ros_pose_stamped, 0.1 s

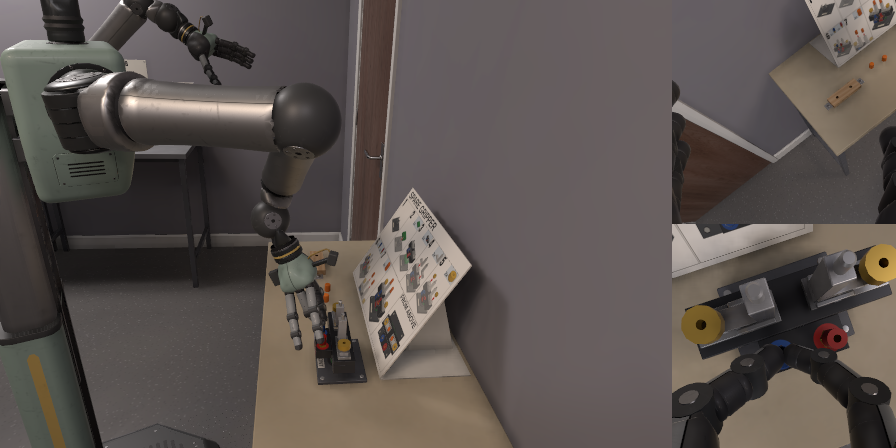R 422 -347 101, 32 -34 -88, -61 -79 7, 0, tips 0 -9 143, 23 97 134, 0 7 145, -23 97 133. L 452 307 526, 61 -55 -57, -79 -48 -38, 126, tips 0 76 145, 23 -74 147, 0 -74 147, -23 -74 147. Camera 76 -1025 657, 44 80 -41, 88 -47 3
right_pose: {position: {x: 0.4224, y: -0.3466, z: 0.1006}, orientation: {x: 0.921, y: -0.307, z: 0.214, w: 0.112}}
right_gripper: {position: 0.0000}
right_thumb: {thumb_x: 0.0000, thumb_y: -0.0091, thumb_z: 0.1435}
right_index: {index_x: 0.0230, index_y: 0.0968, index_z: 0.1340}
right_middle: {middle_x: 0.0000, middle_y: 0.0067, middle_z: 0.1454}
right_ring: {ring_x: -0.0230, ring_y: 0.0975, ring_z: 0.1333}
left_pose: {position: {x: 0.4516, y: 0.3072, z: 0.5257}, orientation: {x: 0.727, y: -0.505, z: 0.461, w: 0.061}}
left_gripper: {position: 0.1261}
left_thumb: {thumb_x: 0.0000, thumb_y: 0.0758, thumb_z: 0.1449}
left_index: {index_x: 0.0230, index_y: -0.0741, index_z: 0.1465}
left_middle: {middle_x: 0.0000, middle_y: -0.0741, middle_z: 0.1465}
left_ring: {ring_x: -0.0230, ring_y: -0.0741, ring_z: 0.1465}

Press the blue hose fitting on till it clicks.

right_pose: {position: {x: 0.4211, y: -0.3459, z: 0.1069}, orientation: {x: 0.920, y: -0.308, z: 0.215, w: 0.111}}
right_gripper: {position: 0.0248}
right_thumb: {thumb_x: 0.0000, thumb_y: -0.0216, thumb_z: 0.1449}
right_index: {index_x: 0.0230, index_y: 0.1030, index_z: 0.1293}
right_middle: {middle_x: 0.0000, middle_y: 0.0217, middle_z: 0.1464}
right_ring: {ring_x: -0.0230, ring_y: 0.1030, ring_z: 0.1293}
left_pose: {position: {x: 0.4496, y: 0.3079, z: 0.5268}, orientation: {x: 0.726, y: -0.505, z: 0.463, w: 0.061}}
